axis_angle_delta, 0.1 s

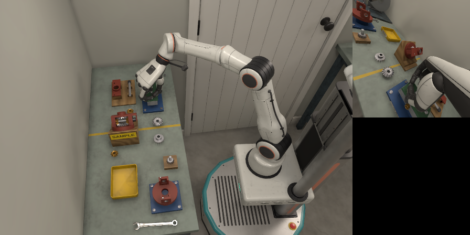R 592 -282 74, 5 3 -100, 81 58 6, 0, tips 25 51 154, 26 80 157, 10 63 90, -14 58 81, -31 58 73. Base. Camera 503 617 1147, -2 -59 -81, -100 4 0

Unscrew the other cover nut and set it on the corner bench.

position: 0.0 0.1 0.0; rotation: 0.04 0.04 1.00 13.5; thumb: 0.1 0.6 -0.2; index: 0.1 -0.7 -0.4; middle: 0.0 0.1 -0.1; ring: 0.0 0.2 -0.1; little: 0.1 0.0 0.0
base: 0.0 0.0 0.0
